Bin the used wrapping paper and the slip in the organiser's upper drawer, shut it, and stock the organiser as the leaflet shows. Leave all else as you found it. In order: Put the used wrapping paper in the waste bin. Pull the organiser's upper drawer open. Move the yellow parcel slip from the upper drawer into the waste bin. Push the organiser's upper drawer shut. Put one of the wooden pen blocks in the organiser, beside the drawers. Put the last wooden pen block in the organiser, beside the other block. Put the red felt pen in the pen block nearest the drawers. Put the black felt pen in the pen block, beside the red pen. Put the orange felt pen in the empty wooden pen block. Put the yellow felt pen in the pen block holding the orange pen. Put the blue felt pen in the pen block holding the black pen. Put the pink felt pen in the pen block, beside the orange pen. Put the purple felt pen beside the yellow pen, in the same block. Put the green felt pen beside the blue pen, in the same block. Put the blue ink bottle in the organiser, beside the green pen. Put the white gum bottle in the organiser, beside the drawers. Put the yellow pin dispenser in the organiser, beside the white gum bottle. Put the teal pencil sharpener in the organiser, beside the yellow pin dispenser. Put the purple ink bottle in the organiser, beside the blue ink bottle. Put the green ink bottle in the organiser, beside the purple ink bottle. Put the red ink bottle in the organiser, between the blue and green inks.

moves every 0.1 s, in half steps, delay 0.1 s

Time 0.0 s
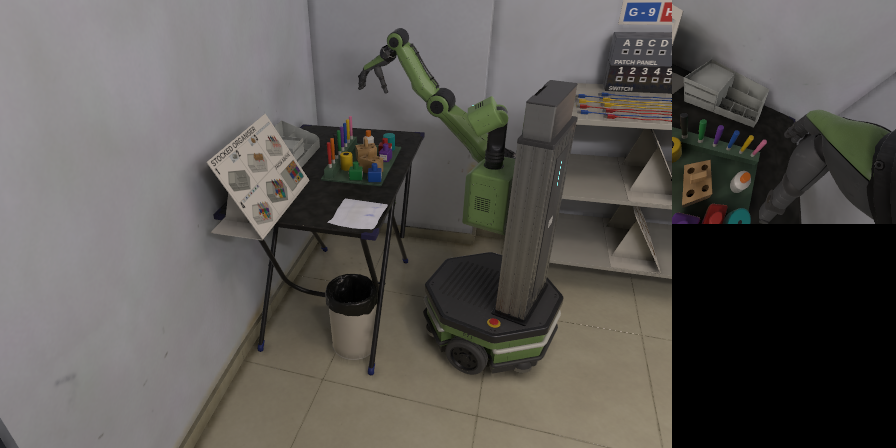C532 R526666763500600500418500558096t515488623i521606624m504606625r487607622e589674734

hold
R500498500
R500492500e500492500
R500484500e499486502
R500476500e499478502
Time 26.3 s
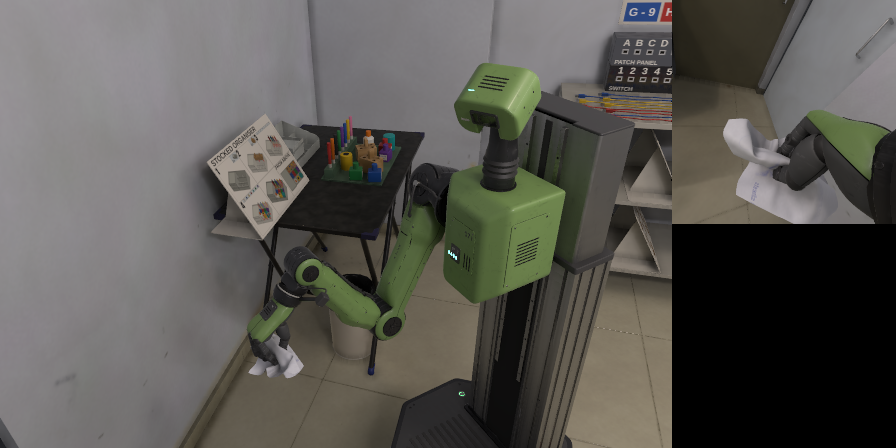C532 R452713457501600496413499451000t516532624i523546624m504547625r487547622e515720492

Rt502520493 B500500416
B500500419
B500500423
B500500428
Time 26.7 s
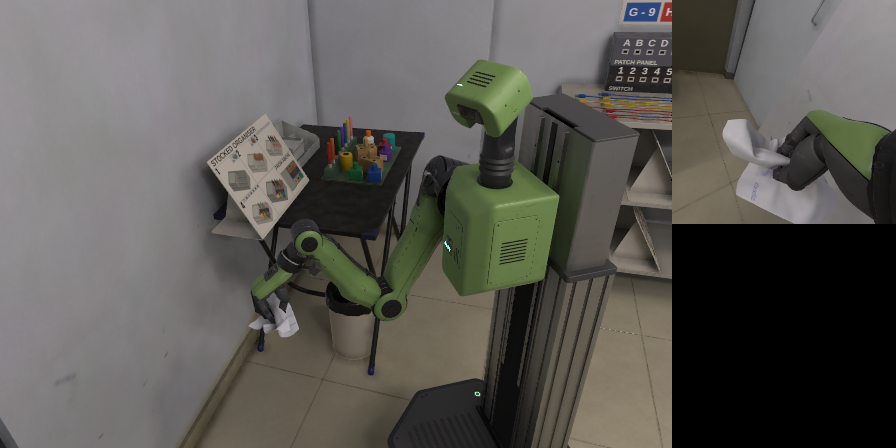C532 R449713490500600496403499474000t515532624i523546624m504547625r487547622e519720509

B500500432
B500500438
B500500443
B500500449
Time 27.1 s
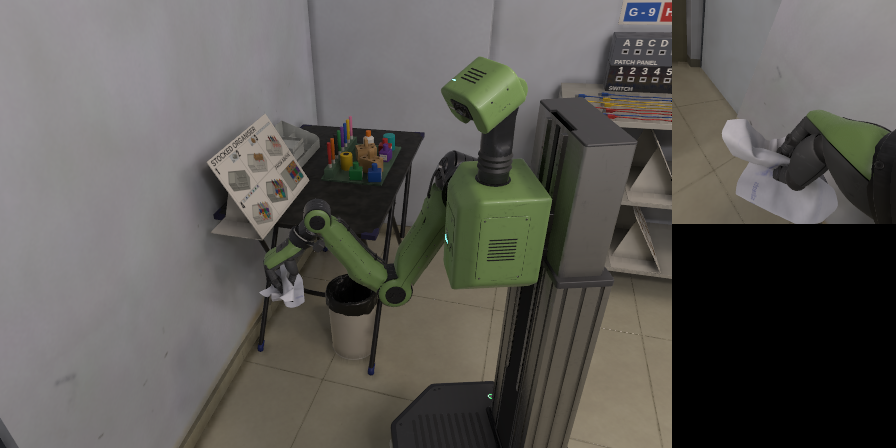C532 R453713517499600496400499494000t515532624i523546624m504547625r487547622e525720521

B500500455
R498500499 B500500463
B500500470
B500500478
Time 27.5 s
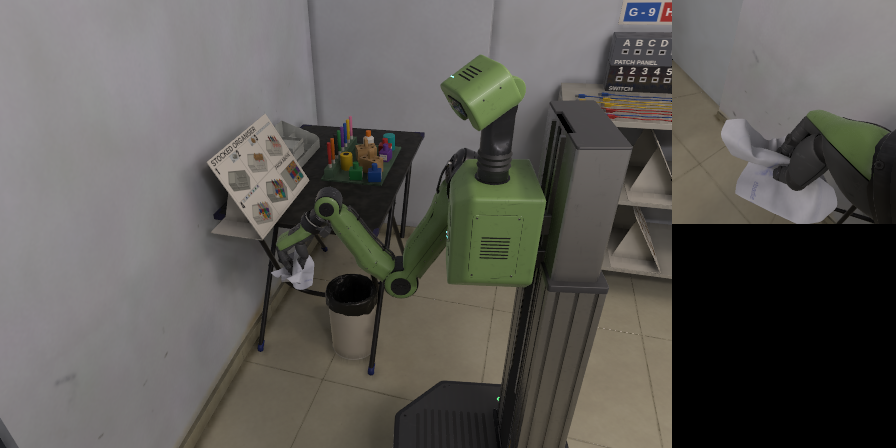C532 R459713534498600496400499507000t515532624i523546624m504547625r487547622e531720529

R501498498 B500500485
B500500492
R498500499
hold
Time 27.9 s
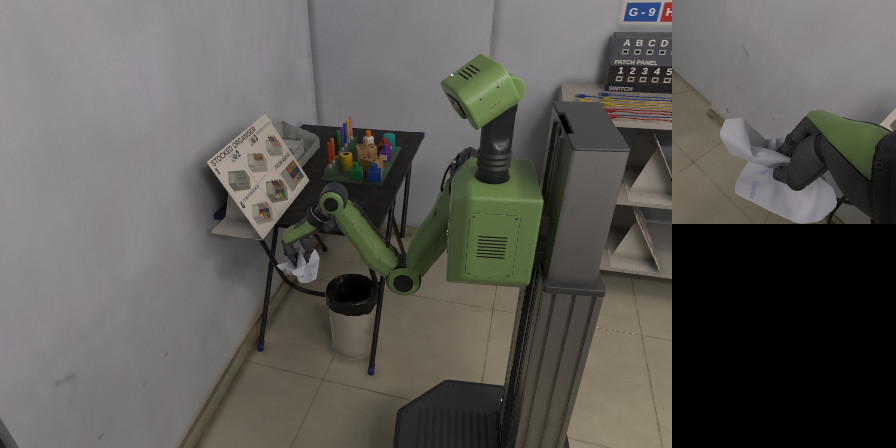C532 R461713540498600496401499512000t515532624i523546624m504547625r487547622e533720531

hold
hold
R498502513500508500500
R496504529498516499500
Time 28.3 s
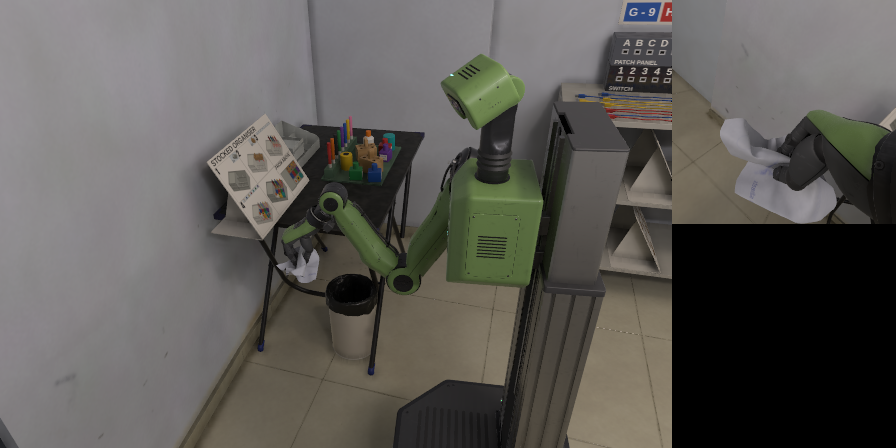C532 R461713540498600496401499512000t515532624i523546624m504547625r487547622e533720531

R495506548498526499500
R495506563497532500500
R494506571498536503500
R496504575498536503500
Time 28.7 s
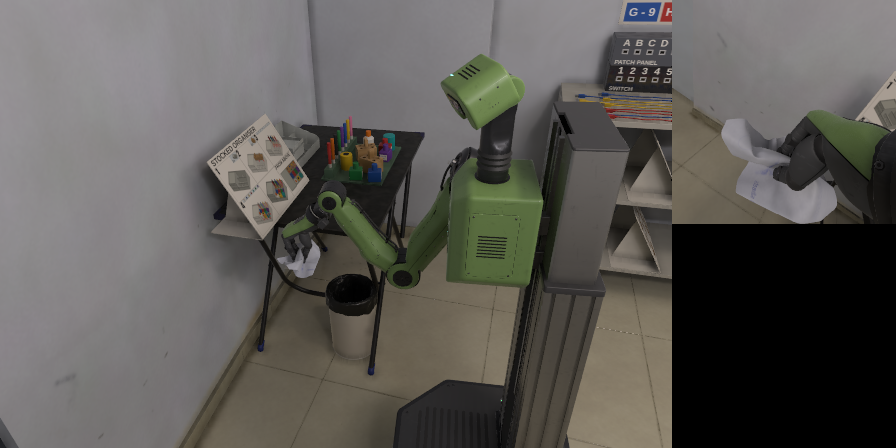C532 R460714549498600495404499528000t515532624i523546624m504547625r487547622e534720539

R496500578499538504500i496490495
R498498579498538506500
R500496583500538507500i495490496
R503492583500538507500i495491496
